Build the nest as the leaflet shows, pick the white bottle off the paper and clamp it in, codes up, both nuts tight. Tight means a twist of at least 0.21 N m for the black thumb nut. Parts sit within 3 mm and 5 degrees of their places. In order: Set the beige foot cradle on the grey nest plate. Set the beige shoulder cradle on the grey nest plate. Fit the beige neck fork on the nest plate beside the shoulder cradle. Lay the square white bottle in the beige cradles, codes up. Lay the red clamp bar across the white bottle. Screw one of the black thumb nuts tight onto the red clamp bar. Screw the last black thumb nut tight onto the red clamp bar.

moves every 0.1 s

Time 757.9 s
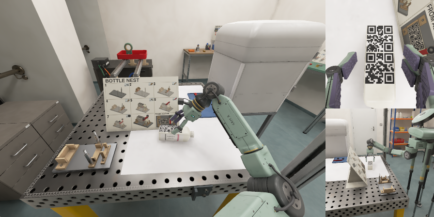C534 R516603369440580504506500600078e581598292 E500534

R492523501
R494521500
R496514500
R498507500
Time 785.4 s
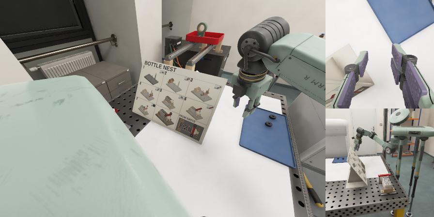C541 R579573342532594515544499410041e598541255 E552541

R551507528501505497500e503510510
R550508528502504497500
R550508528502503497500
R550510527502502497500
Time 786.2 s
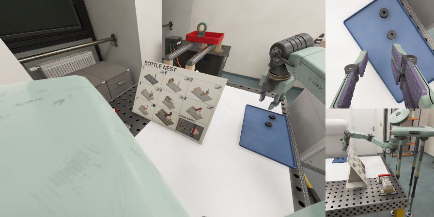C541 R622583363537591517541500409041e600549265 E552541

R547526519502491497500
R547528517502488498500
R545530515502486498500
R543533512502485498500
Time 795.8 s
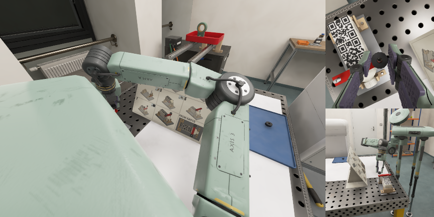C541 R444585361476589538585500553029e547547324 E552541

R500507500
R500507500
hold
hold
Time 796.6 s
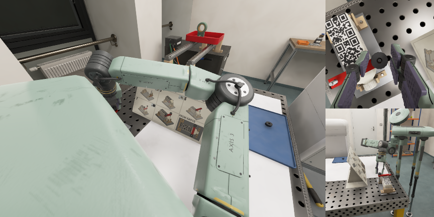C542 R444588361476589539585500553042e547548324 E552541

R500500500499500499500
R500500500497500498500
R500500500495500497500
R500500500492500494500
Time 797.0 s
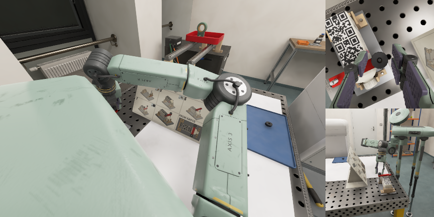C541 R444588361478591535585500553042e546548325 E552541

R500500501488500492500
R499501501486500492500
R500501500486500492500
R500500500486500491500
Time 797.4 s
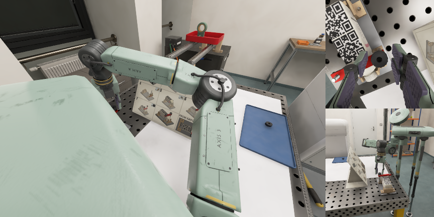C542 R444589362489598517585501553042e536547327 E552541

R500500500487500491500
R499500500490500493500
R499500500493497495500
R500500500496479497500
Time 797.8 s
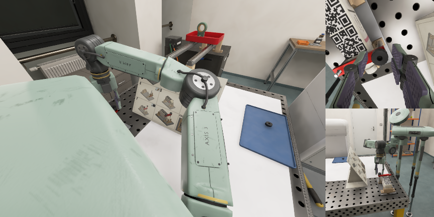C542 R444588362499600502584500554042e527547329 E552541

R500501500499459499500
R500501500500448500500
R500500500500445500500
R500500500500447500500
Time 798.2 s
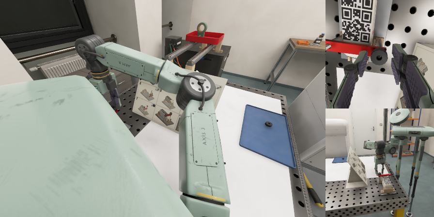C541 R444589362500600500531500595042e526550331 E552541

R500500500501447500500e500500500
R500500500501447500500
R500500500500446500500
R500500500500447500500
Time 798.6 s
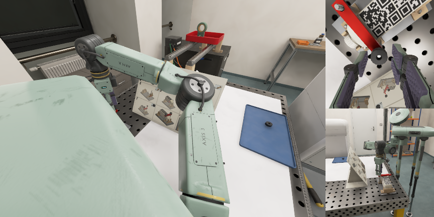C541 R444588362500600500456500590042e526552331 E552541

R500500500500446500500e502495498
R500500500500446500500
R501500500501446499500
R500501500500446500500e499502501
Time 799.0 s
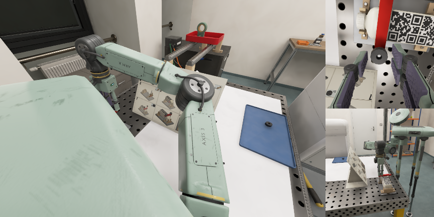C541 R444589362500600500405500532042e526552331 E552541

R500500500500446500500e501493498
R500499500500447500500
R500500500501447500500
R500501500500446500500
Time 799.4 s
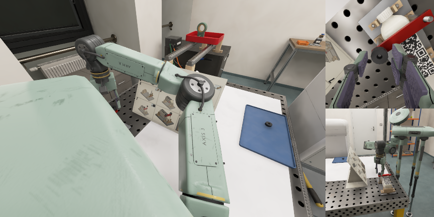C541 R444589362500600500406500465042e526552331 E552541

R500500500500451500500
R500499500500467500500
R500500500
hold
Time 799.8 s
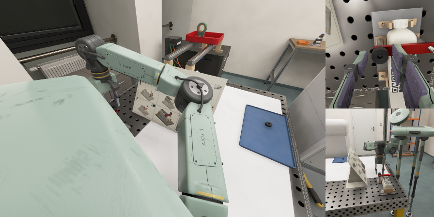C541 R444589362500600500441500420042e525554332 E552541

hold
R501502499
R501503499
hold
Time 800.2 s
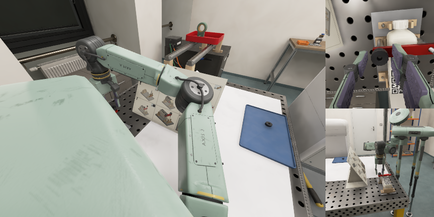C541 R444589361500600500440500420042e526554332 E552541

R500501500
hold
hold
R500500500500500500479
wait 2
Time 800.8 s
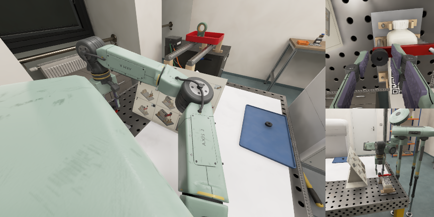C541 R444590361500600500440500420036e526554332 E552541

hold
hold
hold
hold
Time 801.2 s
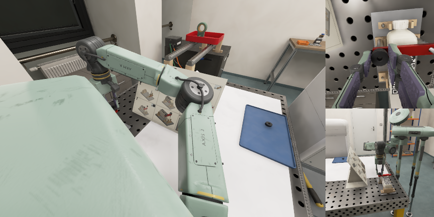C541 R444590361500600500440500420028e526554332 E552541

R500500500500500500490
hold
hold
R500501500500503500500
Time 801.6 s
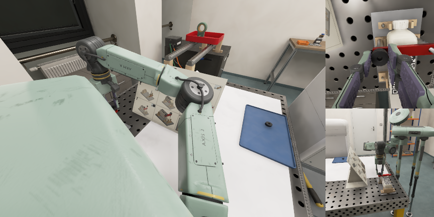C541 R444590361500600500440500420028e526554332 E552541

R500501500500522500500
R500501500500543500500
R500501500500554500500
R500501500500556500500
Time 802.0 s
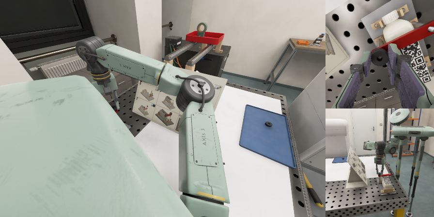C541 R444590361500600500409500459028e526552331 E552541

R500501500500556500500
R500501500500555500500
R501501501500555500500
R501501500500555500500
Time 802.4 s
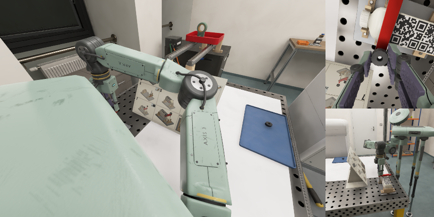C541 R444590361500600500408500538028e527548330 E552541

R501501500500556500500
R501501500500556500500
R501501500500555500500
R501501500500555500500
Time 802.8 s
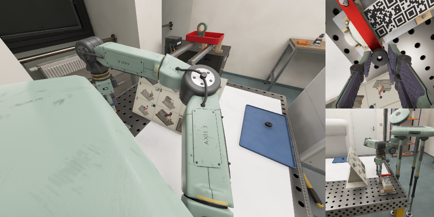C541 R444590361500600500455500589028e527543328 E552541

R501501500500555500500e501499499
R501501500500557501500
R501501500500556501500e502502501
R501501500500555500500e501503501
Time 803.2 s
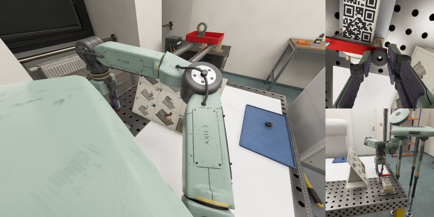C541 R444590361500600500543500590028e527542327 E552541

R501501500499556500500
R501501500499556500500e501499499
R501501500500555500500e501502501
R501501499500555500500e501502501
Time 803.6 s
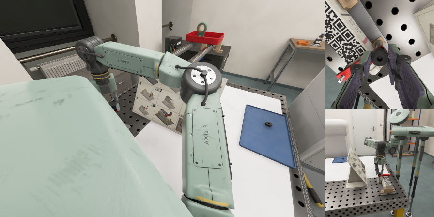C541 R444590361500600500595500531028e527542327 E552541

R501501499500555500500e501505502
R501500499500555501500
R501500500500556501500e501496498
R500500500500556501500e501501500
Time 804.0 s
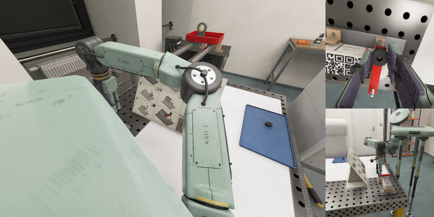C542 R444590361500600500593500462028e527541327 E552541

R500500500500556501500
R500500500500555501500
R500500500500557500500e501499500
R500500500500551500500
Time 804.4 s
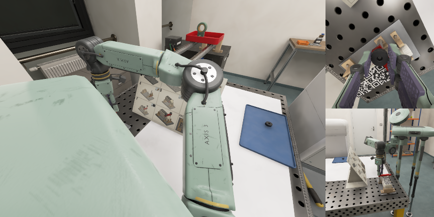C541 R444590362500600500527500404028e527540327 E552541

R500500500500534500500e501502501
hold
hold
hold
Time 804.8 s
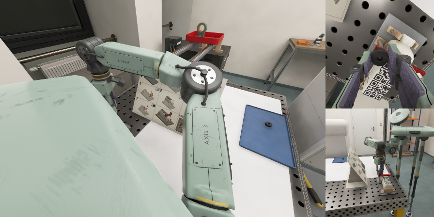C541 R444590361500600500497500400028e527541327 E552541

R500500500500500500510
R500500500500500500508
hold
hold
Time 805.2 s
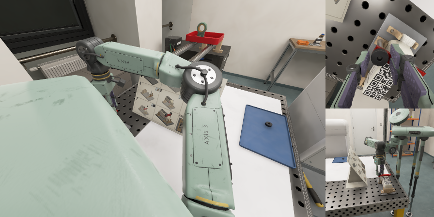C541 R444590361500600500497500400036e527541327 E552541

R500500500500488500500
R500500500500466500500
R500500500500450500500
R500501500500444500500
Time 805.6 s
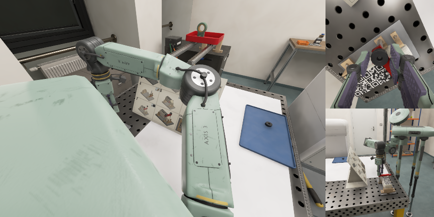C541 R444590361500600500538500408036e527543328 E552541

R500501500500443500500
R500500500500442500500
R500500500500443500500
R500500500500443500500
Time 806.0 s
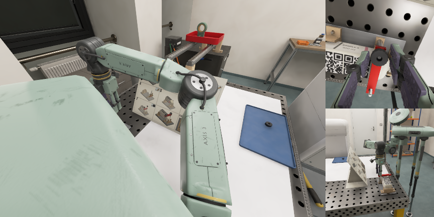C541 R444590361500600500597500476036e527548330 E552541

R500500500500444500500e499513504
R500500500500444500500
R500500500500443500500
R499500500501443500500e501497499
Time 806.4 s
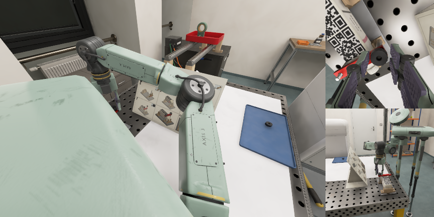C542 R444590361500600500583500555036e526552331 E552541

R500500499500443500500
R500500500500444500500
R500501500500443500500e501502500
R500500500500444500500e501495498
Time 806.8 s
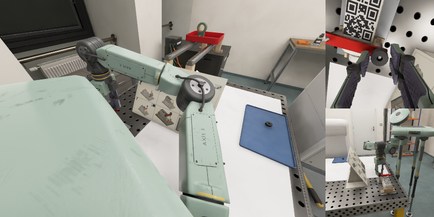C542 R444590361500600500517500599036e526552331 E552541

R500499500500444500500
R500500500500443500500
R500501500500444500500e501498499
R500500500500443500500
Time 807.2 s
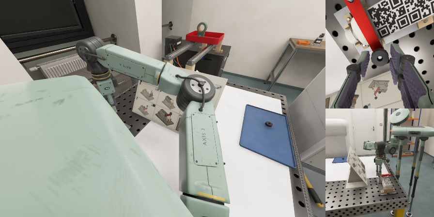C542 R444590361500600500439500579036e526552331 E552541

R500499500501443500500
R500500500500443500500e500503501
R500500500500443500500e501494498
R500499500500443500500
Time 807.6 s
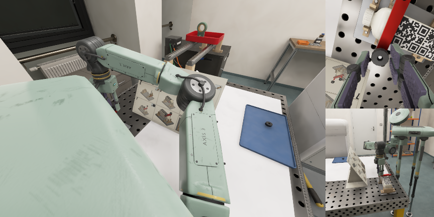C542 R444590361500600500402500518036e526551331 E552541

R500500500500444500500
R500501500500444500500e499505502
R500500500501443500500e501496499
R500499500501443500500
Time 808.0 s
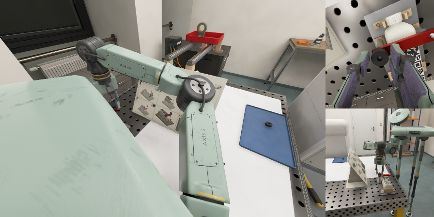C542 R444590361500600500420500440036e526552331 E552541

R500500500500456500500e499500500
R500501500500478500500
hold
hold
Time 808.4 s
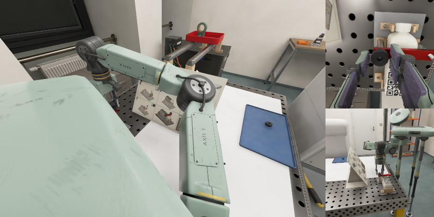C541 R444590361500600500450500413036e526552331 E552541

hold
R500500500500500500486
R500500500
hold
hold
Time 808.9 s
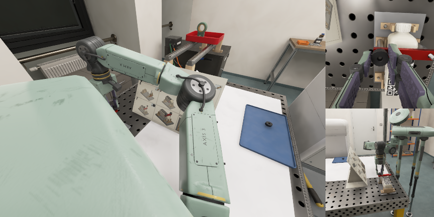C541 R444590361500600500450500413028e527552331 E552541

hold
hold
hold
R500500500500500500492
R500500500500512500500
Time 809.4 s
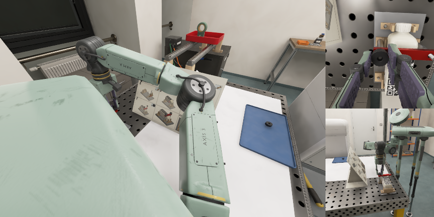C541 R444590361500600500450500413028e527552331 E552541

R500500500500534500500
R500500500499551500500
R500500500499556500500
R500500500500557500500
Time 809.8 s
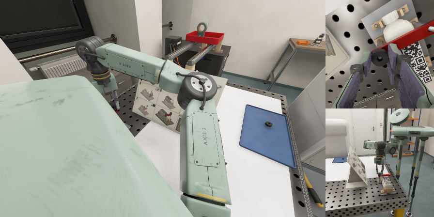C541 R444590361500600500408500460028e527549330 E552541

R500500501500556500500
R500500501500556500500
R500500501500556500500
R500500501500557500500
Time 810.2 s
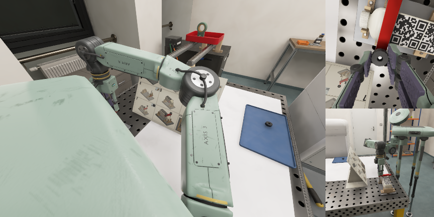C541 R444590361500600500408500540028e527544328 E552541

R501500501500556500500
R501500501500558500500e501497499
R501500501500558500500
R501500501500558500500e501500500
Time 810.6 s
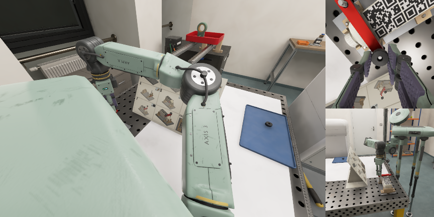C542 R444590361500600500467500594028e527542327 E552541

R501500501500557500500e501503501
R501500500500556500500
R501500500500556500500e501500500
R502500500500558500500e501501501
